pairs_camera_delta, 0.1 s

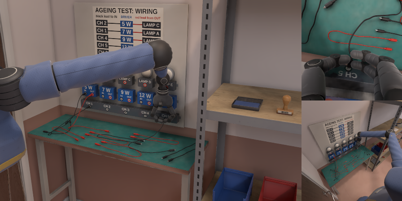R 71 123 1858, 2 91 40, -96 -9 25, 0, tips 0 -15 160, 15 6 160, -15 9 162. Base. Camera 817, 0 -95 -32

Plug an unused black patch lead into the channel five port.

position x=+3 y=-3 z=+7 rotation rx=+0.1 ry=+0.0 rz=-0.1 grip=-1 thumb thumb_x=+0 thumb_y=+8 thumb_z=-4 index index_x=+0 index_y=-3 index_z=-2 middle middle_x=+0 middle_y=-9 middle_z=-4
